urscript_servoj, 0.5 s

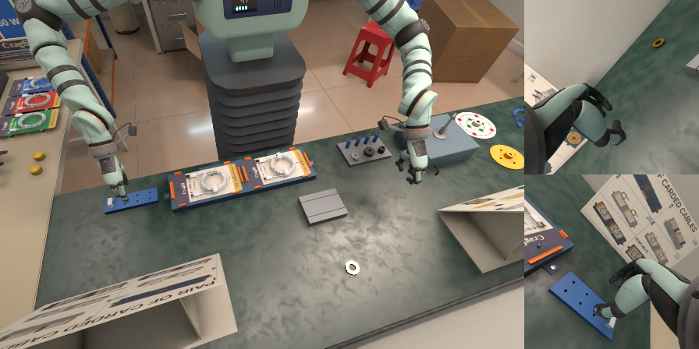R joints -15 78 -21 109 44 -32 52, 332 -455 73, 0 0 -100, 100 0 0, 29, tips 13 10 104, 13 68 105, 5 36 62. L joints 28 52 -36 95 52 -67 60, 516 303 107, 0 0 -100, -100 0 0, 12, tips 14 -22 91, 14 -57 92, 5 -37 62. Torso joints 339. Base. Camera 832 -222 723, -56 18 -81, 28 96 2
servoj([-0.2531, 1.3614, -0.3667, 1.8993, 0.7722, -0.5605, 0.8997]) # right
rq_move(162) # right
set_thumb([0.013, 0.010, 0.104]) # right
set_index([0.013, 0.068, 0.105]) # right
set_middle([0.005, 0.036, 0.062]) # right
servoj([0.4943, 0.9055, -0.6355, 1.6533, 0.9059, -1.1678, 1.0392]) # left
rq_move(216) # left
set_thumb([0.014, -0.022, 0.091]) # left
set_index([0.014, -0.057, 0.092]) # left
set_middle([0.005, -0.037, 0.062]) # left
set_torso([0.339])
set_base([0.000, 0.000, 0.0000])

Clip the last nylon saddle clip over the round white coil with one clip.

servoj([-0.2087, 1.4413, -0.5102, 1.6935, 0.8707, -0.2745, 0.7032]) # right
rq_move(160) # right
set_index([0.013, 0.069, 0.105]) # right
set_middle([0.005, 0.036, 0.063]) # right
set_thumb([0.015, -0.022, 0.090]) # left
set_base([0.000, 0.000, -0.0001])
